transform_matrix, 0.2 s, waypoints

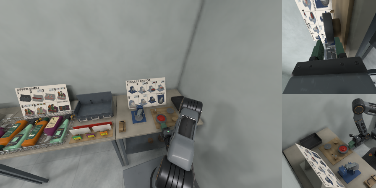R 394 -170 869, 99 -12 -7, -7 -4 -100, 34. Base. Camera 22 141 1582, 74 -23 -63, -30 -96 0
matrix: -0.121 -0.073 0.990 0.394 -0.991 -0.043 -0.125 -0.170 0.052 -0.996 -0.067 0.869; gripper: 0.034
base: 0.000 0.000 0.000

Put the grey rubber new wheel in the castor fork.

matrix: -0.123 -0.030 0.992 0.391 -0.992 -0.020 -0.124 -0.175 0.024 -0.999 -0.027 0.866
